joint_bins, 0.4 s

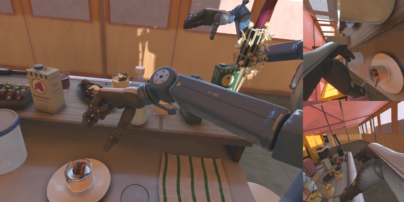R joints 57 32 -38 127 -134 65 -98, 677 47 1392, 15 82 -56, 95 3 30, 136, tips 21 -15 175, 30 148 177, 6 149 178, -18 150 173, -40 147 146. L joints -24 88 18 107 36 -49 5, 692 761 1142, 21 70 -68, -96 29 0, 115, tips 21 2 176, 34 -134 178, 9 -135 178, -14 -57 94, -30 -56 85. Torso joints 494. Camera 310 1080 1558, 44 -74 -51, -83 -55 8

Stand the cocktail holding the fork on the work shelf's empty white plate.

done
